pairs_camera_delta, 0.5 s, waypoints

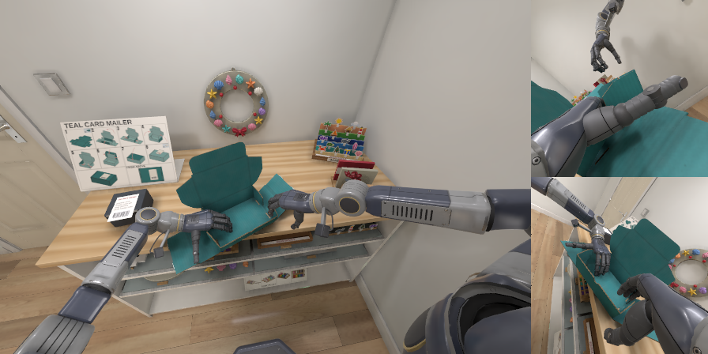R 55 135 593, -22 65 72, -84 -50 20, 67, tips 15 6 124, 21 86 125, 4 90 125, -13 91 122, -28 103 103. L -172 210 688, 47 54 70, -86 45 22, 58, tips 123 -19 41, 22 -92 127, 9 -93 126, -13 -91 122, -31 -87 110. Base. Camera 1430, 0 -74 -67

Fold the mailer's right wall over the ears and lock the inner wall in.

R: position x=-38 y=+3 z=-1 rotation rx=-0.9 ry=+9.2 rz=+5.2 grip=-16 thumb thumb_x=+0 thumb_y=+7 thumb_z=+0 index index_x=+0 index_y=-10 index_z=+0 middle middle_x=+0 middle_y=-10 middle_z=+0 ring ring_x=+0 ring_y=-10 ring_z=+0 little little_x=+0 little_y=+2 little_z=+0 | L: position x=+1 y=+8 z=+3 rotation rx=-0.7 ry=-0.2 rz=+1.4 grip=-15 thumb thumb_x=+0 thumb_y=+0 thumb_z=+0 index index_x=+1 index_y=+5 index_z=+0 middle middle_x=+1 middle_y=+6 middle_z=+0 ring ring_x=+1 ring_y=+0 ring_z=+0 little little_x=+0 little_y=-1 little_z=+0 | base forward=+0 left=+0 turn_left=+0.0
